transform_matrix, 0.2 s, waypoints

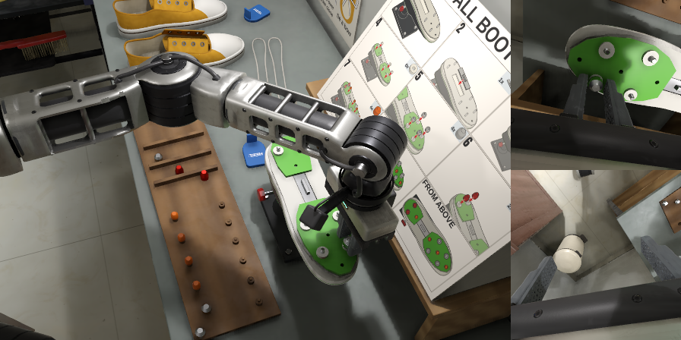R 321 -98 355, 0 0 -100, 0 100 0, 110. L 580 244 178, 0 0 -100, -45 89 0, 22. Base. Camera 474 -176 873, -5 61 -79, 100 9 0
right matrix: -1.000 0.001 0.000 0.321 0.001 1.000 0.002 -0.098 0.000 0.002 -1.000 0.355; gripper: 0.110
left matrix: -0.893 -0.449 0.001 0.580 -0.449 0.893 0.001 0.244 -0.002 0.000 -1.000 0.178; gripper: 0.022
base: 0.000 0.000 0.000

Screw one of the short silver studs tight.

right matrix: -1.000 0.002 0.001 0.321 0.002 1.000 0.002 -0.098 -0.001 0.002 -1.000 0.355
left matrix: -0.143 -0.990 -0.001 0.579 -0.990 0.143 0.002 0.244 -0.002 0.001 -1.000 0.179
